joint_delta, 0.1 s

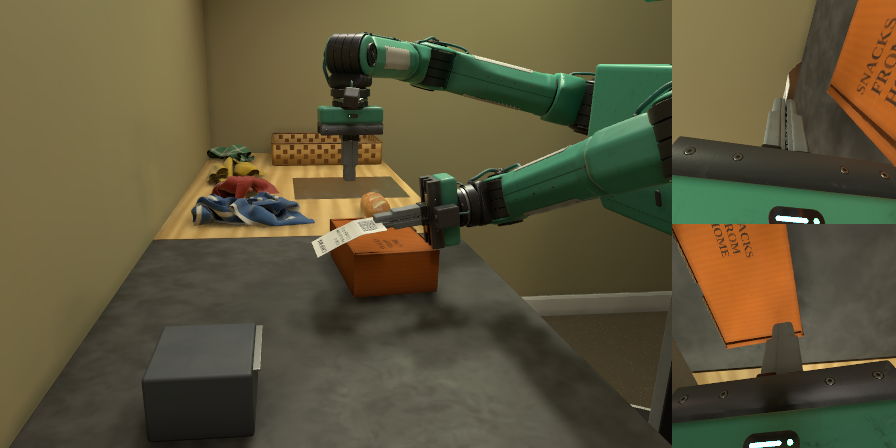R joints 104 14 -96 68 104 -92 -37, 693 -39 179, 0 0 -100, 100 1 0, 0. L joints 99 33 -118 119 0 -83 23, 671 123 134, 99 1 -14, -14 0 -99, 0. Torso joints 513. Base. Camera 885 963 382, -16 -95 -28, -99 16 0

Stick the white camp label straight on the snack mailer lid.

L485432521514524417500499 B500500500
